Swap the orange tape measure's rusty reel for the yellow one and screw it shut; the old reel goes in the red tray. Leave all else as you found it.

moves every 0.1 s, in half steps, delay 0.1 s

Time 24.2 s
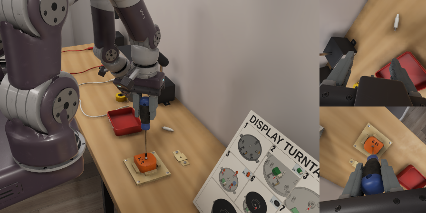C532 R493636457500600500408500539033e472528415 L491654519549581532459554426074e453539494

R499498498500622500500
R498498497500622500500
R499498498502622499500
R497498499502622499500
R497498499500618500500
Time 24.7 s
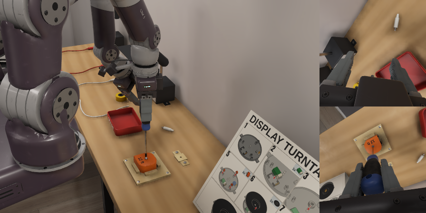C532 R493636457500600500495500600033e472528415 L491654519549581532459554426074e453539494

R499500498500600500500e499506498
R499502498502578499500
R499508498502544499500
R499512498500516500500
R498510497
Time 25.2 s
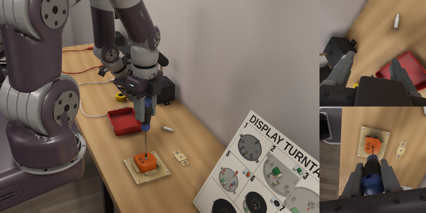C532 R493637457500600501568500574033e472528415 L491654519549581532459554426074e453539494

R498504497500500500500
R498504497
hold
R499504498500492500500
R499504498500452500500
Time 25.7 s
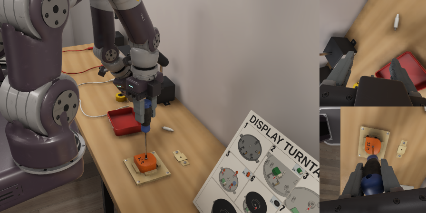C532 R493637457500600500569500573033e472529416 L491654519549581532459554426074e453539494

R498504497500406500500
R498504497501384502500
R499504498501380502500
R499504498500380500500
R499504498500378500500
